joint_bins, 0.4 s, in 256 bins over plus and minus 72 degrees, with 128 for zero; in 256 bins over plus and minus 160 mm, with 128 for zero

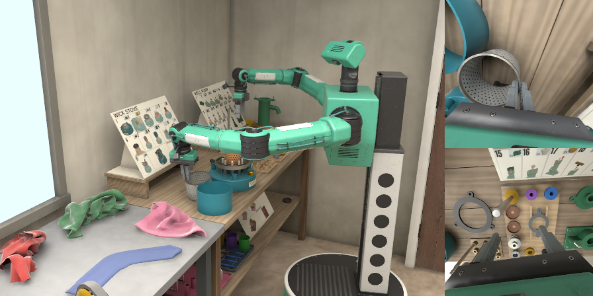R joints 108 62 -97 102 -80 96 48, 566 -373 998, 0 0 -100, -14 -99 0, 79. L joints 88 37 -92 71 100 -84 -69, 708 251 867, -6 -17 -98, 98 -22 -3, 6. Torso joints 545. Base. Camera 256 2037 1570, 16 -94 -30, -99 -17 0

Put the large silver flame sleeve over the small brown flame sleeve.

128 128 128 128 128 128 128 183 130 128 127 128 129 127 128 0 127 128 128 128
